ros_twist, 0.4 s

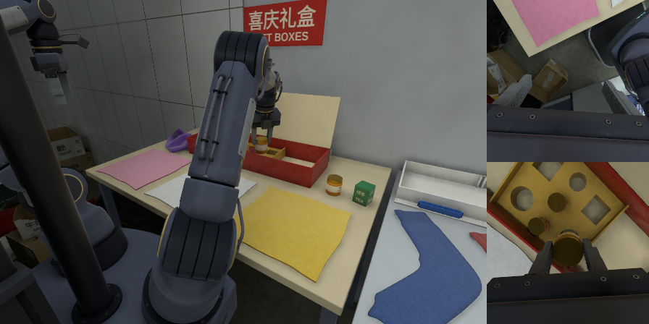R 604 -102 109, 20 15 -97, 61 -79 0, 44. L 251 380 304, 0 0 -100, -64 -77 0, 110. Base. Camera -185 -408 433, 81 39 -44, 42 -91 -3

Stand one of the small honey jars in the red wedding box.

right_twist: {linear: {x: 0.000, y: -0.001, z: -0.060}, angular: {x: 0.00, y: 0.00, z: 0.00}}
right_gripper: {position: 0.032}
left_twist: {linear: {x: 0.000, y: 0.000, z: 0.000}, angular: {x: 0.00, y: 0.00, z: 0.00}}
left_gripper: {position: 0.110}
cmd_vel: {linear: {x: 0.000, y: 0.000}, angular: {z: 0.000}}
